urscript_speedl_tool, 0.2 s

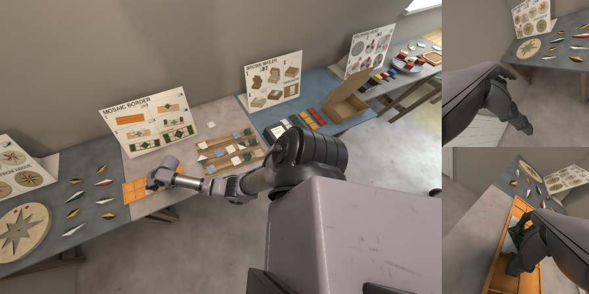R -327 841 228, -1 100 1, -97 0 -22, 27, tips 15 17 109, 23 74 110, 5 45 63, -12 42 56, -28 40 51. L -448 559 -246, 0 100 0, 98 0 -20, 72, tips 15 12 123, 26 -105 125, 5 -44 74, -11 -40 66, -27 -38 60. Base. Head -78 61. Camera 848, 0 88 48, 100 0 0

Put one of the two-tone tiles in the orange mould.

speedl(in_tool([0.000, -0.001, -0.027, 0.00, 0.00, 0.00]), a=5) # right
rq_move(174) # right
set_thumb([0.001, -0.012, 0.000]) # right
set_index([0.000, 0.012, 0.000]) # right
set_middle([0.000, -0.005, 0.015]) # right
set_ring([0.000, -0.005, 0.011]) # right
set_little([-0.001, -0.006, 0.007]) # right
speedl(in_tool([0.000, 0.000, 0.000, 0.00, 0.00, 0.00]), a=5) # left
rq_move(65) # left
set_thumb([0.000, 0.000, 0.000]) # left
set_index([0.000, 0.000, 0.000]) # left
set_middle([0.000, 0.000, 0.000]) # left
set_ring([0.000, 0.000, 0.000]) # left
set_little([0.000, 0.000, 0.000]) # left
set_base([0.000, 0.000, 0.00])
set_head([0.00, 0.00])
